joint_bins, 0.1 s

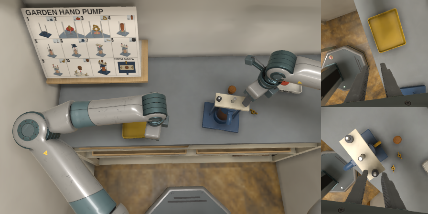R joints 121 38 -110 109 -68 82 31, 552 -184 1049, 0 0 -100, 57 -82 0, 34. L joints 103 44 -88 129 105 -93 -14, 450 179 1009, 0 0 -100, 98 -18 0, 31. Torso joints 653. Base. Camera 208 165 1916, 35 -1 -94, -2 -100 0

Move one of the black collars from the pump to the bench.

127 128 128 129 127 127 129 67 128 128 128 128 128 128 128 62 128 128 128 128
